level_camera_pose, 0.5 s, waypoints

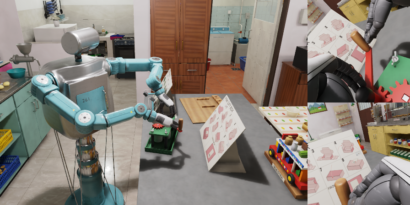R 119 659 1177, 63 57 53, 64 0 -77, 0, tips 14 38 125, 18 50 125, 6 44 72. L 75 674 1306, -1 100 0, -86 -1 52, 28, tips 15 -25 124, 24 -68 125, 7 -68 125. Base. Camera 854, 0 41 91, 100 1 0
R530665544563557553564500423000t500500500i500500500m500500500 L519668576499600500414499552028t500500500i500500500m500500500 B500500500

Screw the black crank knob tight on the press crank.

Rt500504499i499503500 L519668576499600500446500584009t502482495i499509498m499510497
